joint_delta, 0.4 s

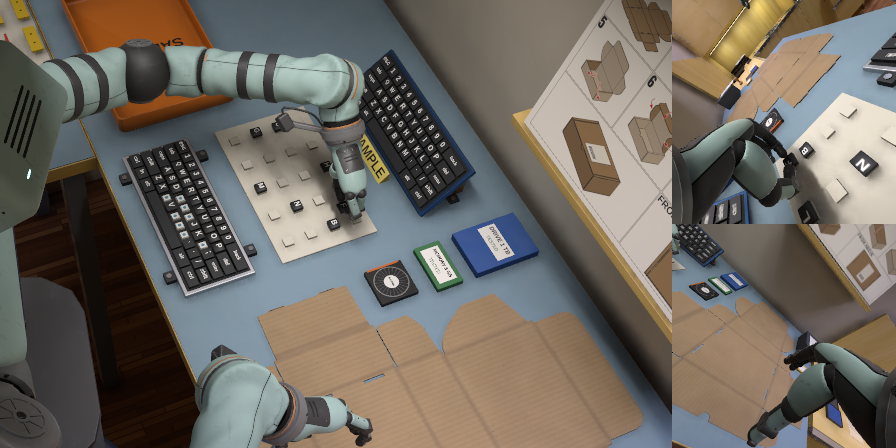R joints 71 97 -37 139 -131 92 -140, 446 -261 202, 0 0 -100, 100 0 0, 81, tips 13 -10 103, 18 89 104, 3 90 105. L joints 65 45 -35 70 117 -90 -28, 616 183 31, 1 0 -100, -18 98 0, 6, tips 14 -26 90, 15 -51 92, 5 -37 58. Torso joints 160. Base. Camera 238 -795 1393, 21 56 -80, 96 -26 7

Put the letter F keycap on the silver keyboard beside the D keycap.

R500499499499499500500500 L362632546754516537575496t500498499i500503498m500500501 B500500500
